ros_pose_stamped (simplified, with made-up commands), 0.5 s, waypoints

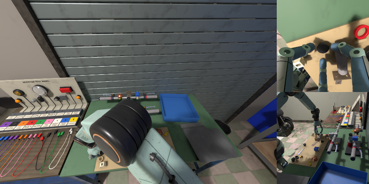R 282 444 49, 4 -5 -100, 73 -68 6, 41, tips 0 -29 146, 24 15 147, -25 15 147. Base. Camera 57 207 740, 77 -2 -64, -3 -100 0
pose: {position: {x: 0.2816, y: 0.4438, z: 0.0491}, orientation: {x: 0.917, y: 0.397, z: 0.009, w: 0.028}}
gripper: {position: 0.0410}
thumb: {thumb_x: 0.0000, thumb_y: -0.0285, thumb_z: 0.1464}
index: {index_x: 0.0244, index_y: 0.0147, index_z: 0.1468}
middle: {middle_x: -0.0245, middle_y: 0.0145, middle_z: 0.1468}
base: {forward: 0.0000, left: 0.0000, turn_left: 0.000}

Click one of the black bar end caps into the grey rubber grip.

pose: {position: {x: 0.2824, y: 0.4433, z: 0.0315}, orientation: {x: 0.917, y: 0.397, z: 0.010, w: 0.028}}
gripper: {position: 0.0415}
thumb: {thumb_x: 0.0000, thumb_y: -0.0287, thumb_z: 0.1465}
index: {index_x: 0.0249, index_y: 0.0149, index_z: 0.1464}
middle: {middle_x: -0.0251, middle_y: 0.0144, middle_z: 0.1465}
base: {forward: -0.0001, left: -0.0002, turn_left: 0.000}
